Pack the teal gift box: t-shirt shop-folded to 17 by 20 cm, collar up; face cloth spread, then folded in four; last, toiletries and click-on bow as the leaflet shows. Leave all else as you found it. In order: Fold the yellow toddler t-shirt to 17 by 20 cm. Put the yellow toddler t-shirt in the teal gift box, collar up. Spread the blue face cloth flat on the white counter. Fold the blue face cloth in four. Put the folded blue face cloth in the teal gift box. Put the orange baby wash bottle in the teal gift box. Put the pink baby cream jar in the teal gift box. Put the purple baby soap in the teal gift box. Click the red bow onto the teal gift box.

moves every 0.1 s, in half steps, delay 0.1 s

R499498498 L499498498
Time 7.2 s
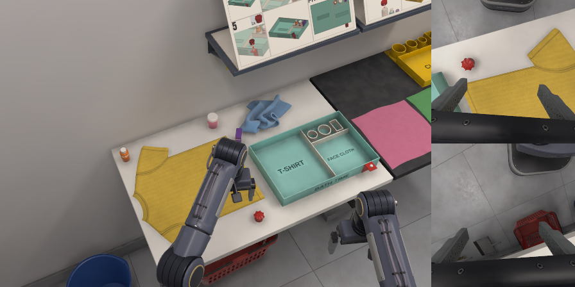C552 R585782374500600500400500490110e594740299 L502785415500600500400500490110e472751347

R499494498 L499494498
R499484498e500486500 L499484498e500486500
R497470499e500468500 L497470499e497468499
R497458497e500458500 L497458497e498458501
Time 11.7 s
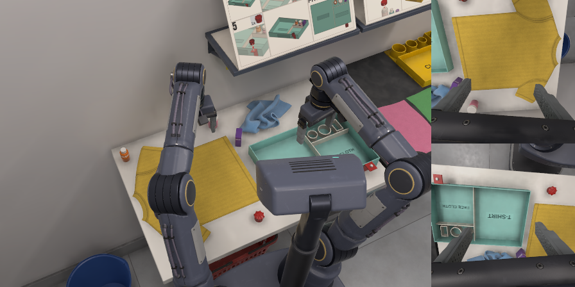C552 R563750449500600500420500441092e603708384 L476754451500600500403500474092e469713377

R466514489500468500494 L494512445500532500494
R466516489500468500500 L494516445500532500500
R466520489502468499494 L495520446500532500494
R470522488501470502500 L496522448500530500500
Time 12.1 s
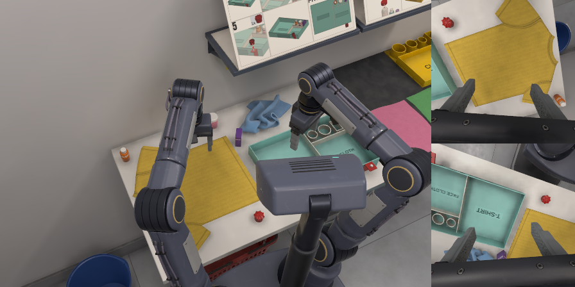C552 R555754447500600499436500423080e603708387 L475757439500600500400500498080e464708364

R471524490501470502495 L496522450500530500495
R469528490500470500500 L496526450500532500500
R469530490500470500494 L495528453500532500494
R471530490500470500500 L496530455499530498500
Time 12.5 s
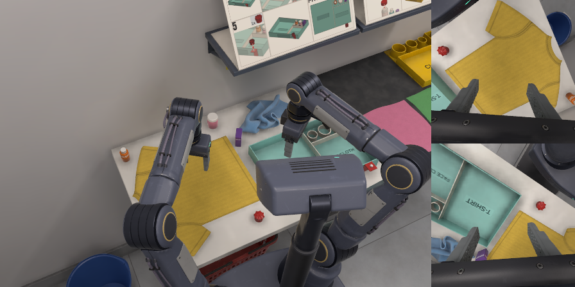C552 R548760446500600500455500411069e602708389 L475763429500600500402500522069e460706353

R472532489500468500494 L498532454499530498494
R473534491500468500500 L497532456500530500500
R474538493501470502494 L497536456499532503494
R474538493501470502500 L497538456498532501500
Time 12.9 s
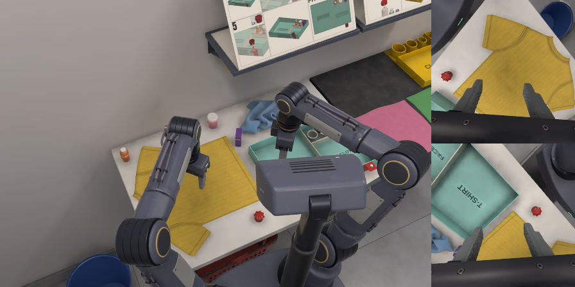C552 R542767444500600500478500402057e600707391 L474771419500600500410500544057e458706344

R473538491500470500494 L497536458500530500494
R474540493500470500500 L497538458500530500500
R476542492501468502494 L497540458500530500494
R476542492501470502500 L497540463500530500500
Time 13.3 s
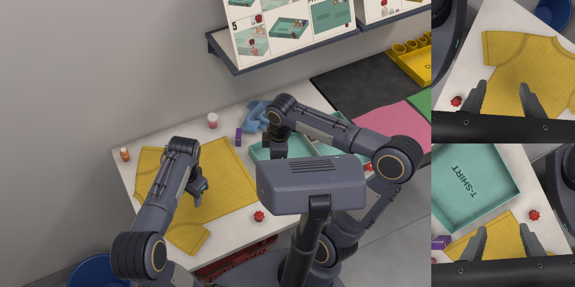C552 R536777443500600499501499400045e598707395 L473779411500600500423500564045e457706336

R476546492502470499495 L499542462500532500495
R476552494502472499500 L497548463500528500500
R476556494501476502495 L498552465500524500495
R479570495500476500500 L498564465500522500500
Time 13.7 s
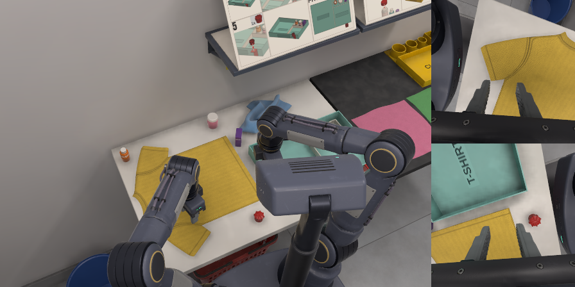C552 R531788441500600500523500403035e594707400 L472790403500600500439500580035e456706331

R482578496500478500495 L497570469500522500495
R481584494500478500500 L498576471500522500500
R481584494501480502500 L500574472500520500500
R488550496501488502500 L499544481500512500500
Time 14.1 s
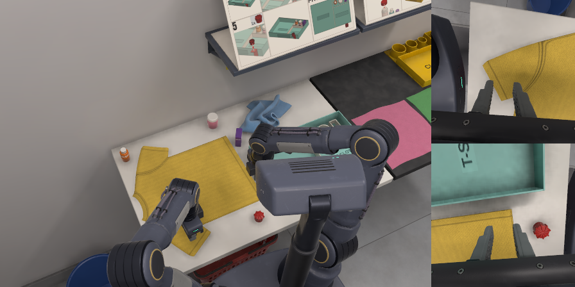C552 R526805441501600500540499408030e588708409 L472806396500600500454500589030e456706331

hold
L501498497
hold
hold
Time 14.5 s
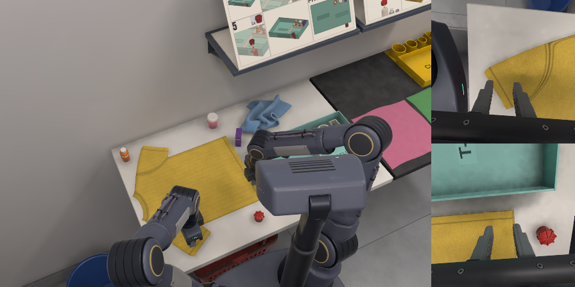C552 R525810440500600500543500410030e585709412 L472810395500600500457500590030e456706333

hold
hold
R502498499
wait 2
R501498497
hold
R501510497 L501510497
R499530498 L503530497
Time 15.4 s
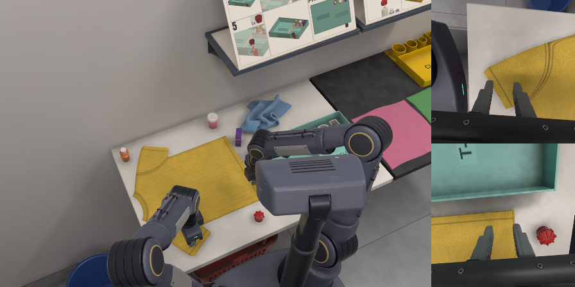C552 R525810441500600500543500410030e585709412 L472810395500600500457500590030e456706333

R499540498 L504540499
R499536498 L504536499
R501526497 L503526497
R501520497 L501520497
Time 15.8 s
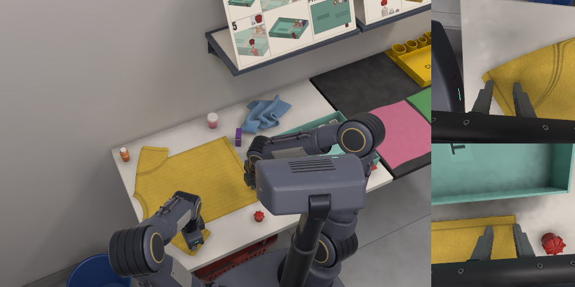C552 R525818440500600500543500410030e582710416 L472818395500600499457500590030e455706339

R501514497 L502514499
R499510498 L502510499
R501506497
L499504498
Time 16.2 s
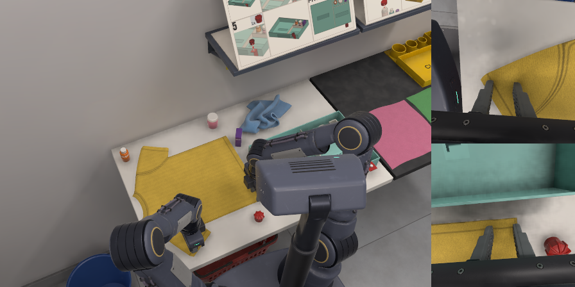C552 R525820440500600500543500410030e580711418 L472820395500600500457500590030e455707342

hold
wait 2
R501504497500500500494 L501504497500500500494
hold
hold
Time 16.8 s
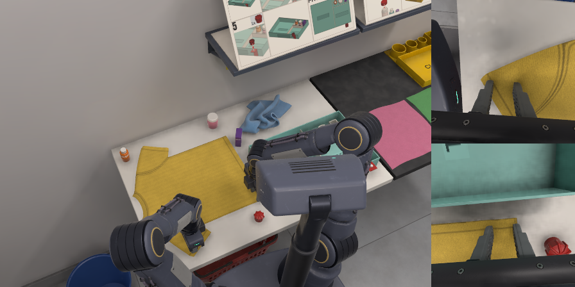C552 R525820440500600501543501410030e580711418 L472820395500600500457500590030e455707342

hold
hold
hold
R500504500497500499495 L500504500500500500495
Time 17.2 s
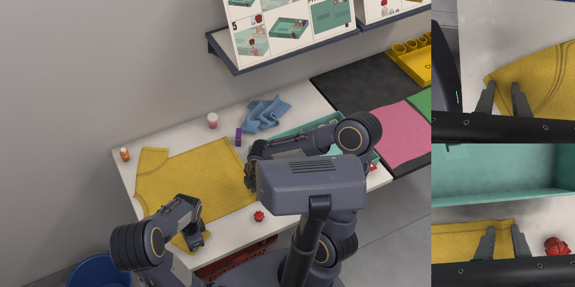C552 R525820440500600501543501410024e580711418 L472820395500600500457500590024e455707342

L498504501
R499504503500500500495 L497504503500500500494
R500504504 L497504503
R500504504500500500495 L497504503500500500496
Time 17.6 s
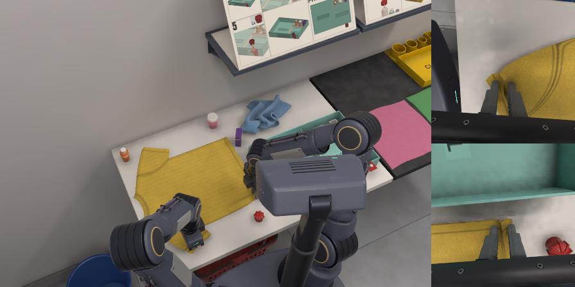C552 R525820441500600500543500410014e580711418 L472820395500600500457500590014e455707342

R498502505 L498504505
R498502505499500498497 L498504505501500502497
R498502505 L498504505
R500502504 L498504505
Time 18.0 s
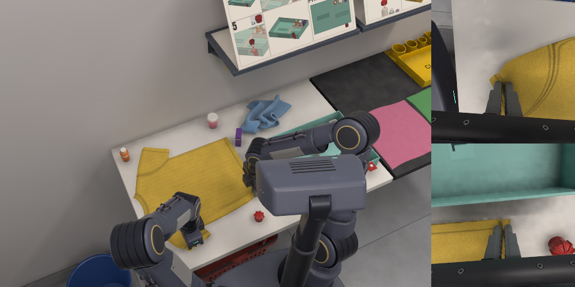C552 R524820442500600500543500410005e580711419 L472820396500600500457500590005e455707343

R500502504 L498504505
R499502503 L497504503
R499502503 L499504503
hold
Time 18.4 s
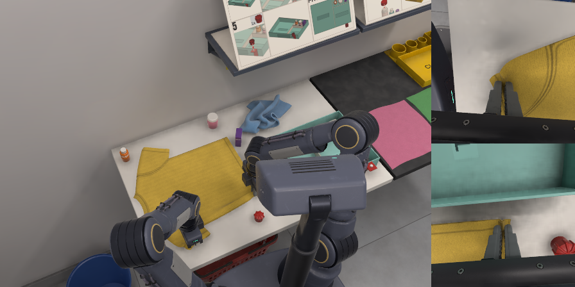C552 R524820443501600500543500410005e579712419 L471820397500600500457500590005e455707344

L500504500
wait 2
R500496500498500501500 L498486501499500498500
R500490500 L497468503
R498486501497500499500 L498460507497500499495
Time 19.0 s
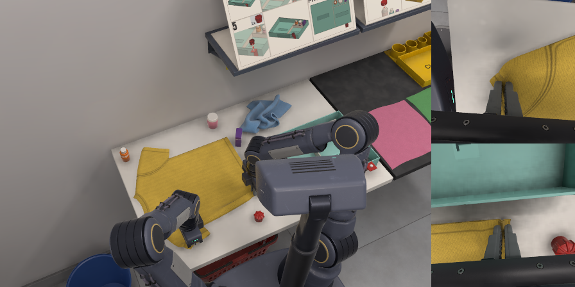C552 R524820443500600500543499410005e579712420 L471819398500600499457501590005e455707343

R499486503 L497460510
R499488503495498498500 L494462513495500498500
R499488503490498495500 L493464515490500495500
R498490505488500496500 L491468521488500496500
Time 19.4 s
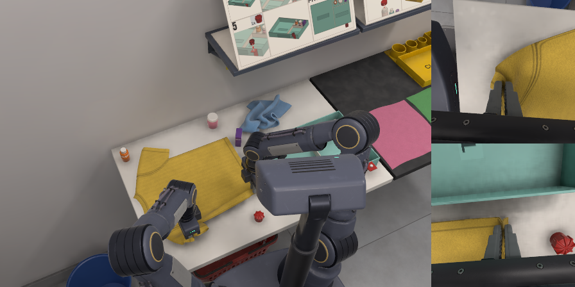C552 R523817444502600497543497410005e580712420 L470811400502600497457503590005e455707339

R496490506490500495500 L488470526490500495500
R498490505489500493500 L486472526489500493500
R496492506489500493500 L485474529489500493500
R496494508488500496500 L485476533488500496500
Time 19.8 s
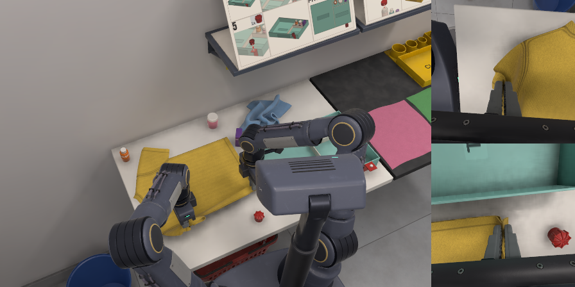C552 R523815445506599488543487411005e578713423 L467804405506599488457513589003e454707345

R497494510488500496500 L485480533488500496500
R497494510489502493500 L484484536490500495500
R495494508489500493500 L482488537490500495500
R495494508490500495500 L482490537489500493500
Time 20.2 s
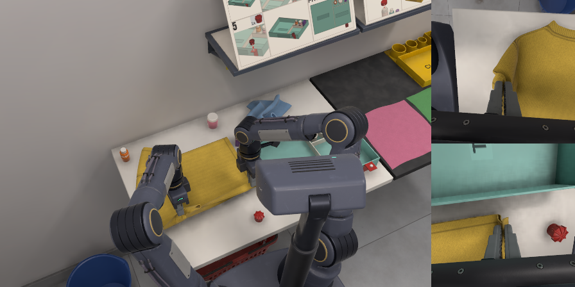C552 R522814448510597479542477412005e575716427 L464799413510597480458522588003e453709354

R495496510490500495500 L482494539489500493500
R495498510490500495500 L482498539490500495500
R495500510490500495500 L482502539490500495500
R495500510489500493500 L482504537490500495500
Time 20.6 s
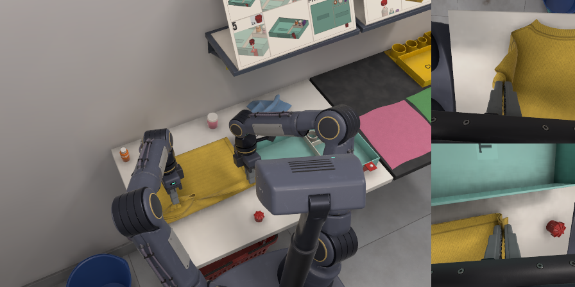C552 R520813450513595472541468414004e571719432 L459798422514595471459532586003e451713366

R496500508489500493500 L482506537488500496500
R496500508490500495500 L482510537488500496500
R496502508488500496500 L483514534490500495500
R496502508487500494500 L484518532489500493500
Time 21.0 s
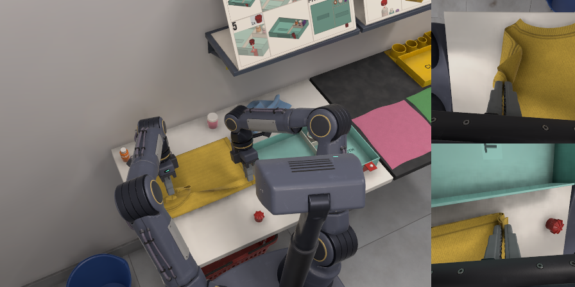C552 R519813452517592464539460417004e568723436 L455800431517591463460541582003e450720378

R496504508489500493500 L488520530489500493500
R496504506490500495500 L487524528490500495500
R498504505490500495500 L488526526490500495500
R500504504489500493500 L491526521490500495500
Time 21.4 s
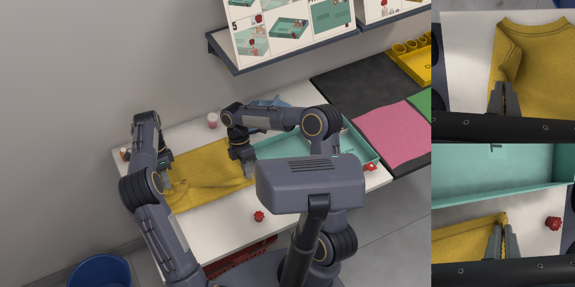C552 R518814454521587456537451421004e564727441 L452804438521587456462549579003e448730389

R500506504489500493500 L492530518490500495500
R499506503492500496500 L492530514492500496500
R498506501 L495530508
R500506500497500499500 L498532505497500499500
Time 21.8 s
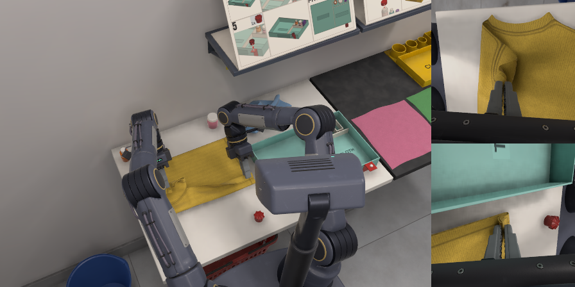C552 R518816456524583449535444425004e560732444 L450811442524583449464556575003e447739398

R500506500 L499532503
R500504500 L499520503
hold
hold
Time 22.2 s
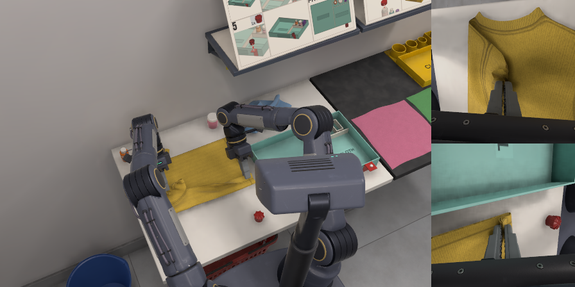C552 R518817456525582448535443426004e560733445 L449817444525582448465557574003e447743400

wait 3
L500498496
hold
hold
L501498497
